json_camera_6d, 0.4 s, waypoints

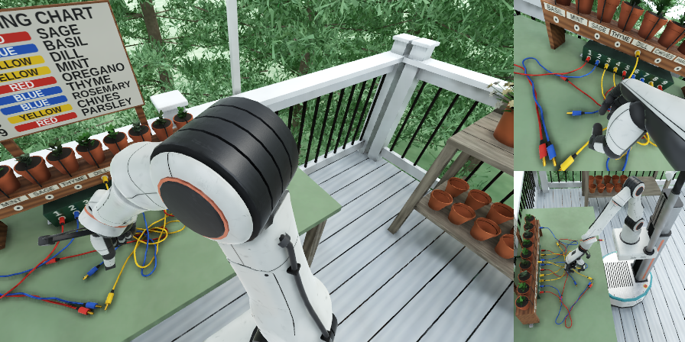R -430 251 702, -16 88 45, -49 -47 74, 10, tips 25 44 155, 25 90 157, 9 62 105, -14 57 94, -30 55 84. Base. Head -33 44. Camera 721, 0 -72 -69
{"arm": {"position": [-0.430, 0.251, 0.702], "rotation": [-0.858, 0.105, -0.502, -0.488, -0.470, 0.736], "gripper": 0.010, "thumb": [0.025, 0.044, 0.155], "index": [0.025, 0.090, 0.157], "middle": [0.009, 0.062, 0.105], "ring": [-0.014, 0.057, 0.094], "little": [-0.030, 0.055, 0.084]}, "base": [0.000, 0.000, 0.000], "head": [-0.571, 0.766]}

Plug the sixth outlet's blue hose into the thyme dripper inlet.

{"arm": {"position": [-0.450, 0.231, 0.701], "rotation": [-0.662, 0.227, -0.714, -0.735, -0.381, 0.561], "gripper": 0.010, "thumb": [0.025, 0.043, 0.155], "index": [0.025, 0.090, 0.156], "middle": [0.009, 0.061, 0.105], "ring": [-0.014, 0.057, 0.093], "little": [-0.030, 0.055, 0.085]}, "base": [0.000, 0.000, 0.000], "head": [-0.571, 0.767]}
